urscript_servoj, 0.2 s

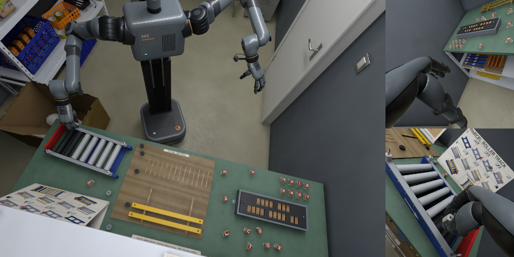R joints -50 45 28 127 51 -49 9, 318 -533 142, 0 0 -100, 98 -20 0, 10, tips 16 34 124, 25 61 125, 6 61 125, -13 42 57. L joints 90 138 -98 128 -101 51 -140, 399 442 324, 0 0 -100, -90 -43 0, 96, tips 17 13 122, 29 -106 123, 6 -107 125, -18 -107 121. Torso joints 798. Base. Camera 951 -139 1178, -39 20 -90, 29 95 9
servoj([-0.8736, 0.7878, 0.4947, 2.2102, 0.8901, -0.8599, 0.1538]) # right
rq_move(229) # right
set_thumb([0.016, 0.034, 0.124]) # right
set_index([0.025, 0.061, 0.125]) # right
set_middle([0.006, 0.061, 0.125]) # right
set_ring([-0.013, 0.042, 0.057]) # right
servoj([1.5635, 2.4149, -1.7044, 2.2360, -1.7569, 0.8897, -2.4379]) # left
rq_move(0) # left
set_thumb([0.017, 0.013, 0.122]) # left
set_index([0.029, -0.106, 0.123]) # left
set_middle([0.006, -0.107, 0.125]) # left
set_ring([-0.018, -0.107, 0.121]) # left
set_torso([0.798])
set_base([0.000, 0.000, 0.0000])

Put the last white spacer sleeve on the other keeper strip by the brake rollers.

servoj([-0.9014, 0.7760, 0.5999, 2.1150, 1.0845, -0.8628, -0.0589]) # right
rq_move(255) # right
set_thumb([0.017, 0.042, 0.122]) # right
set_index([0.025, 0.056, 0.124]) # right
set_middle([0.006, 0.057, 0.124]) # right
set_ring([-0.013, 0.041, 0.057]) # right
servoj([1.5617, 2.4127, -1.7076, 2.2361, -1.7618, 0.8858, -2.4340]) # left
set_torso([0.799])
set_base([0.000, 0.000, -0.0005])
